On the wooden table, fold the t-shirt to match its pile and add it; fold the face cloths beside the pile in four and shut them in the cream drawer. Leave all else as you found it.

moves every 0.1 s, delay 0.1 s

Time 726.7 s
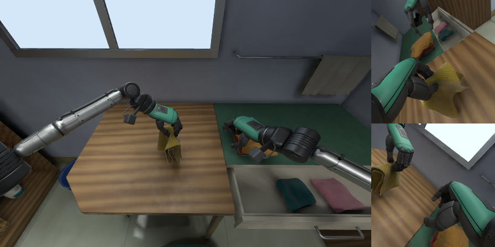C545 R541601332476592530462463584028t515517624i515577626m506544574r490540566l479539560e622567236 L487609341506600500400506496005t516457622i519437626m504438626r487444622l472444609e408565279 E500541

hold
hold
hold
hold
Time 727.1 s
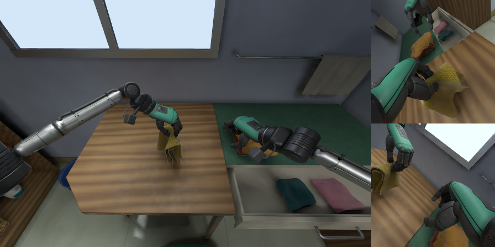C545 R541601332476592530462463584028t515517624i515577626m506544574r490540566l479539560e622567236 L487609341506600500400506496005t516457622i519437626m504438626r487444622l472444609e408565279 E500541

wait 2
L498504500500500498500
L495508500500500495500
L491512500500500494500
L488513500501500493500
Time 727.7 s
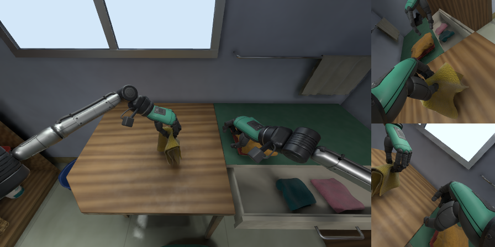C545 R541601332476592530462463584028t515517624i515577626m506544574r490540566l479539560e622567236 L486612341510599500401510496005t516457622i519437626m504438626r487444622l472444609e407566278 E500541

L487512499501500493500
L486510499500500494500r500502500
L485509499500500495500
L483507499500500496500
